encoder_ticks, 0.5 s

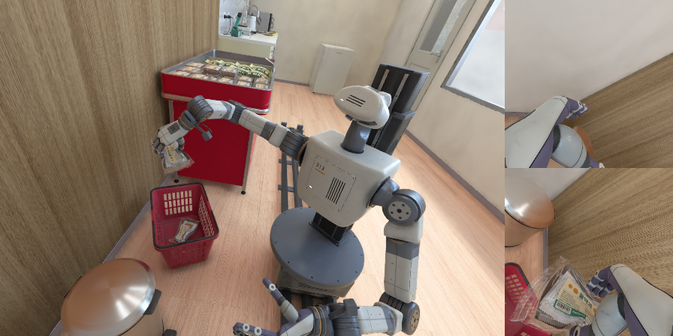R joints 118 82 -97 111 65 -86 20, 500 -489 640, -4 -41 -91, 100 -4 -3, 57, tips 17 4 124, 21 76 125, 4 77 126, -12 81 122, -28 70 109. L joints 12 27 -10 116 59 -29 77, 579 123 577, 30 -94 14, -95 -29 10, 96, tips 15 12 123, 21 -106 124, 4 -106 125, -13 -107 122, -28 -104 102. Torso joints 197. Base. Camera 810 271 1124, -60 -58 -55, -75 65 13
3387,2978,944,3312,2789,1071,2276,57,17,4,124,21,76,125,4,77,126,-12,81,122,-28,70,109,2183,2357,1931,3367,2721,1717,2922,96,15,12,123,21,-106,124,4,-106,125,-13,-107,122,-28,-104,102,197,0,0,2048

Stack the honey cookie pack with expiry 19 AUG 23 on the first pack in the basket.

3245,3024,878,3340,2648,1079,2529,45,15,17,124,21,69,125,4,71,125,-12,80,121,-28,70,109,2182,2357,1931,3367,2721,1717,2922,96,15,12,123,21,-106,124,4,-106,125,-13,-107,122,-28,-104,102,198,0,0,2048
